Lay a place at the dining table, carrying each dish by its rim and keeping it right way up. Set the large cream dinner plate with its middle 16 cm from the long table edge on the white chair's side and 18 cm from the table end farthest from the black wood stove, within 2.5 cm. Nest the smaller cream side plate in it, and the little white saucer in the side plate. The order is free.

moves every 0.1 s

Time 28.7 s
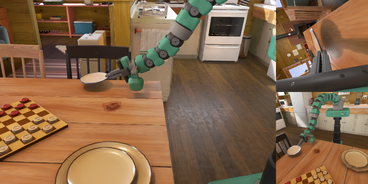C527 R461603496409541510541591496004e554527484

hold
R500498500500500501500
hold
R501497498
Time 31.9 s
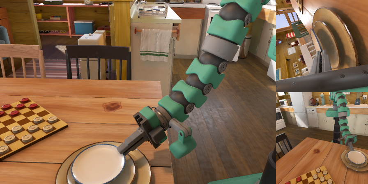C527 R487604365422543453537590522004e565523409

R501507496
R501504498
hold
R502500500500500499524
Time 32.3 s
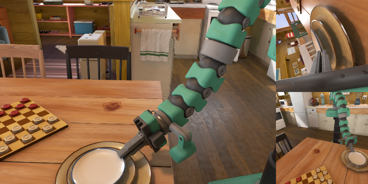C527 R487606364423543453537590522004e564525409

hold
hold
hold
hold
R500499500
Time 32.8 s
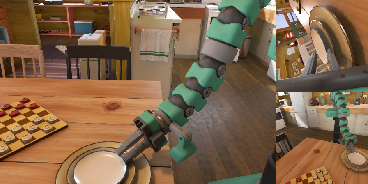C527 R487606364423543453538590522028e564525409

R500500500
hold
hold
hold
R505496503
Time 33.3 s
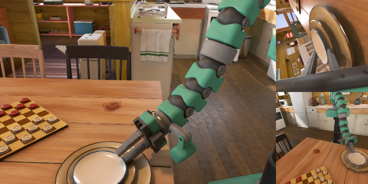C527 R487607364423543453538590522028e564525409

R509493505
R514489509
R518485511
R520476512e520476484
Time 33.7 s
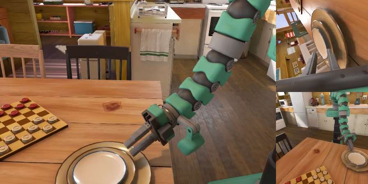C527 R494602368423544453538590522028e569520407

R520470514500500501532e520470479
R518465512e520468478
R517467509e521473481
R513473507
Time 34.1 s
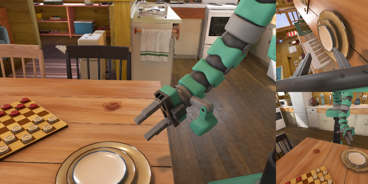C527 R502589373423543453537590522060e577508399

R509478506
R506484503
R504490502500500500500
hold
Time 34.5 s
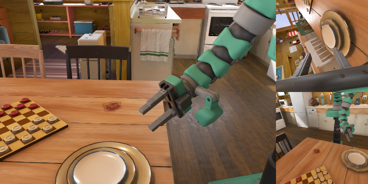C527 R504584375423543453537590522060e582503396

hold
hold
hold
hold
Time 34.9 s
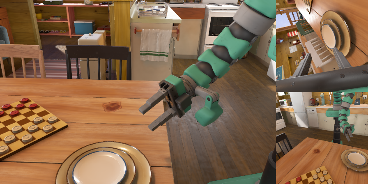C527 R504584375423543453537590522060e582502396

hold
hold
R501498500
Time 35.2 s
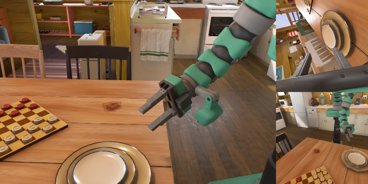C527 R504584375423543453537590522060e582502396

done
